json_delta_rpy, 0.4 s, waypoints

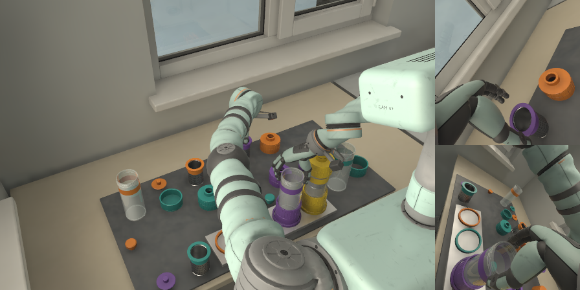R 371 -40 172, -1 -1 -100, 69 72 -1, 52, tips 13 5 105, 18 70 105, 4 70 105. L 656 -62 111, -1 0 -100, -94 33 1, 72, tips 13 3 105, 18 -82 105, 3 -82 105. Base. Camera -180 427 886, 69 -33 -65, -45 -89 -3

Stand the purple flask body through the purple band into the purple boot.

{"right": {"position": {"x": -0.7, "y": 0.8, "z": -7.2}, "rotation": {"roll": -0.1, "pitch": 0.0, "yaw": 0.0}, "grip": 0.52, "thumb": {"thumb_x": 0.0, "thumb_y": 5.0, "thumb_z": 0.0}, "index": {"index_x": -1.0, "index_y": -3.0, "index_z": 0.0}, "middle": {"middle_x": 0.0, "middle_y": -2.0, "middle_z": 0.0}}, "left": {"position": {"x": 1.3, "y": 0.7, "z": 0.3}, "rotation": {"roll": 0.2, "pitch": -0.4, "yaw": 0.2}, "grip": 0.89, "thumb": {"thumb_x": -0.2, "thumb_y": -0.5, "thumb_z": 0.2}, "index": {"index_x": 0.0, "index_y": 0.6, "index_z": 0.4}, "middle": {"middle_x": 0.0, "middle_y": 0.1, "middle_z": 0.0}}, "base": {"forward": 0.1, "left": 0.1, "turn_left": 0.0}}
